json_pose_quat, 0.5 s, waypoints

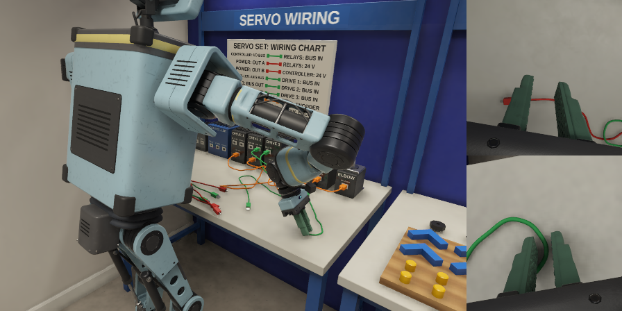R 263 -450 17, 5 -50 -87, -100 -9 -1, 17. L 391 400 219, 30 -4 -95, -14 -99 0, 25. Base. Camera -540 -809 566, 72 60 -34, 64 -77 2
{"right": {"position": [0.263, -0.450, 0.017], "rotation": [0.173, 0.713, -0.652, 0.193], "gripper": 0.017}, "left": {"position": [0.391, 0.400, 0.219], "rotation": [0.011, 0.986, -0.068, 0.152], "gripper": 0.025}, "base": [0.000, 0.000, 0.000]}

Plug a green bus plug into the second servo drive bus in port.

{"right": {"position": [0.263, -0.451, 0.017], "gripper": 0.000}}
